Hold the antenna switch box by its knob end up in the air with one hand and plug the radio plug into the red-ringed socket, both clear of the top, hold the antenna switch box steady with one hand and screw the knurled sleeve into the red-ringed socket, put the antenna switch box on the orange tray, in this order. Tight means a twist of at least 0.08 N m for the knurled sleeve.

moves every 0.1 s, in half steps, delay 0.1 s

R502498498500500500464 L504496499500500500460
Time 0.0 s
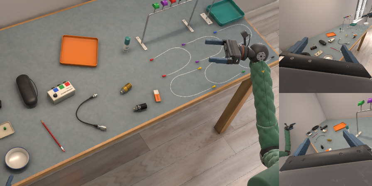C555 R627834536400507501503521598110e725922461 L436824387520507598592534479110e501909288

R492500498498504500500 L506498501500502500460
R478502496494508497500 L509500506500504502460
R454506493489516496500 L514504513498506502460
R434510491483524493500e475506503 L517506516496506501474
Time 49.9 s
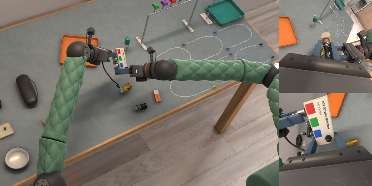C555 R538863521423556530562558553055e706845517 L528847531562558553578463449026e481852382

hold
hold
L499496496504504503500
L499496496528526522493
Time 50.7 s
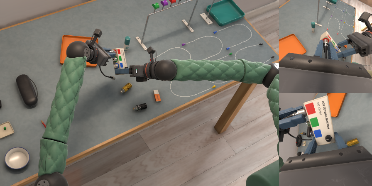C555 R538863521423555531562558553055e706845517 L528847532562558553563504422017e482855383

L501498496565562555500
L501498496567564556500
L503498496567564556500e512510511
L503498494567562556500
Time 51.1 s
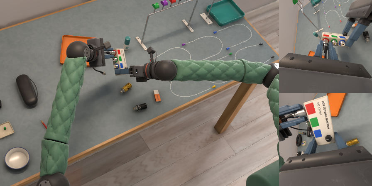C555 R538863521423556530562558553055e706845517 L528847532562558553510562422017e484857384

L501498494567564556500
L501498494567564556500
L501500494566564558500
L501500494566564558500e510504512
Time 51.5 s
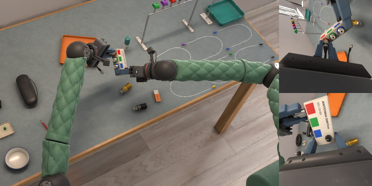C555 R538863521423556530562557553055e706845517 L528847532562557554452582469017e485859384

L501500494565562555500
L501498494565562555500
L501500494564562557500
L501500494566564558500
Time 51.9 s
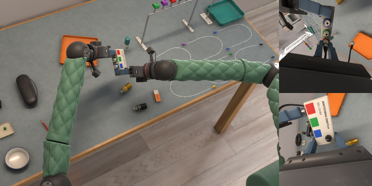C555 R538864521423556530562557553055e705844517 L528847532562557553422553534017e486861385

L499500494566562558500e508504510
L499500494566562558500
L499500496566562558500
L499500496567562556500
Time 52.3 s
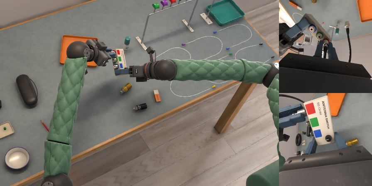C555 R538864521423556529562557553055e705844517 L528847532562558553440491580017e487862385

L497500495565560555500e508504510
L497498495568562558500
L499498496567562556500
L499498496567562556500
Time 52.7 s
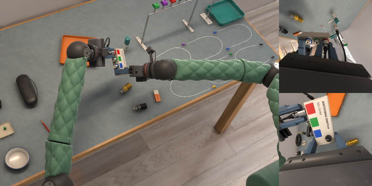C555 R538864521423556530562557553055e705844517 L528847532562558553495435576017e488863386

L497498495567560556500e506500509
L491504496573564563500
L494498497567558556500
L496498497540536534500
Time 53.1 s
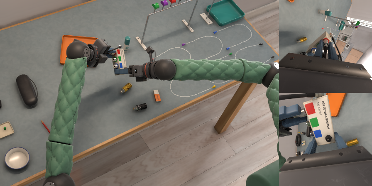C555 R538864521423557530563557553055e705844517 L528847532563557552552419527017e488864386

hold
hold
hold
L501496496500500500500
hold
